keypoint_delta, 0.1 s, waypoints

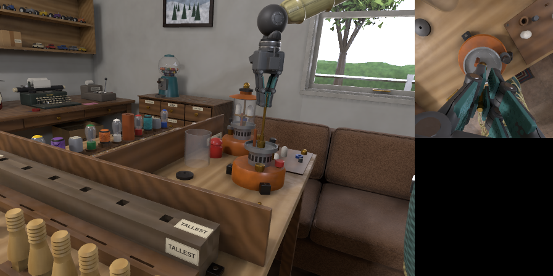R 181 105 846, 0 100 -1, 98 0 18, 7. Camera 358, 1 27 96, 100 -5 0

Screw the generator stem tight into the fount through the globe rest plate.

R510500498507500517489500487
